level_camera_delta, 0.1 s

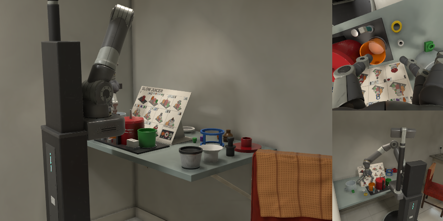R -308 425 2399, 1 100 0, -39 0 92, 75, tips 0 -54 176, 30 125 157, 0 44 178, -30 124 157. Base. Camera 1317, 0 17 98, 100 1 0

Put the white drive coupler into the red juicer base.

R489501515500470501483t500509500i500499500m500488500r500500500 B500500500
